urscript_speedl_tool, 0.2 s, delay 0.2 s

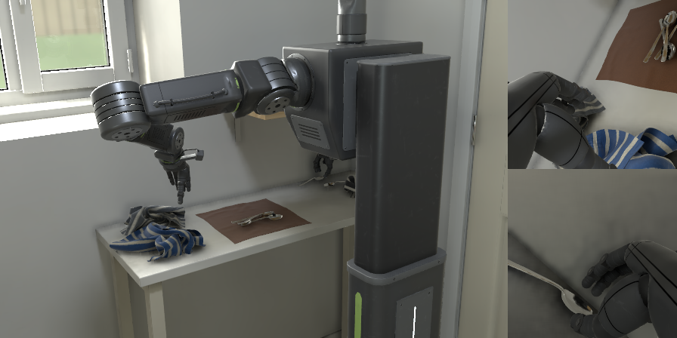R 230 587 1903, -18 95 25, -55 -30 78, 28, tips 13 20 104, 20 60 105, 5 60 105, -8 34 55, -18 32 50. L -200 468 1360, 0 100 0, -5 0 -100, 81, tips 13 10 103, 18 -89 104, 3 -90 105, -11 -90 102, -24 -88 86. Base. Camera 1420, -1 29 96, 100 3 0

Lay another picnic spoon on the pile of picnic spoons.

speedl(in_tool([0.004, -0.001, 0.008, 0.00, 0.00, 0.00]), a=5) # right
rq_move(164) # right
set_thumb([0.000, 0.000, 0.000]) # right
set_index([0.000, 0.000, 0.000]) # right
set_middle([0.000, 0.000, 0.000]) # right
set_ring([0.000, 0.000, 0.000]) # right
set_little([0.000, 0.000, 0.000]) # right
speedl(in_tool([0.000, 0.000, 0.000, 0.00, 0.00, 0.00]), a=5) # left
rq_move(0) # left
set_thumb([0.000, 0.000, 0.000]) # left
set_index([0.000, 0.000, 0.000]) # left
set_middle([0.000, 0.000, 0.000]) # left
set_ring([0.000, 0.000, 0.000]) # left
set_little([0.000, 0.000, 0.000]) # left
set_base([0.000, 0.000, 0.00])
